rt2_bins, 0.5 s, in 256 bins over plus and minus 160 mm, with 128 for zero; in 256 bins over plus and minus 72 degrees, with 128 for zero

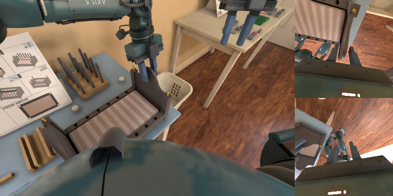R 409 -327 299, -24 6 -97, -25 -97 0, 35. L 444 -97 182, -22 -13 -97, 51 -86 0, 33. Base. Head -12 52. Camera 103 -16 504, 60 -13 -79, -21 -98 0

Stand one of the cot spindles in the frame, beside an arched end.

0 128 128 128 128 128 128 175 128 129 151 128 128 128 186 128 128 128 128 128
